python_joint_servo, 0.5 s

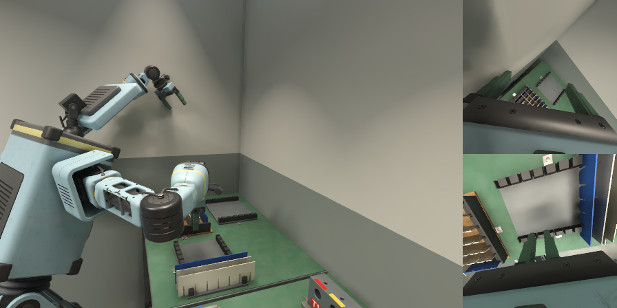R joints 125 98 -96 133 -87 95 68, 307 -430 125, 0 1 -100, -53 -85 -1, 18. L joints 148 -3 -65 24 74 -92 35, 666 66 540, 61 -18 -77, 2 -97 25, 110. Torso joints 433. Base. Camera -339 -1067 580, 79 59 -20, 60 -80 3
right.servo_j([2.187, 1.707, -1.670, 2.328, -1.517, 1.657, 1.187])
right.gripper.move(0.018)
left.servo_j([2.575, -0.051, -1.127, 0.420, 1.297, -1.598, 0.616])
left.gripper.move(0.110)
torso.move(0.433)
base.move(0.000, 0.000, 0.000)

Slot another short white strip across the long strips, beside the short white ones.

right.servo_j([2.267, 2.002, -1.694, 2.193, -1.585, 1.750, 0.760])
left.servo_j([2.568, -0.047, -1.126, 0.431, 1.295, -1.598, 0.622])
torso.move(0.434)
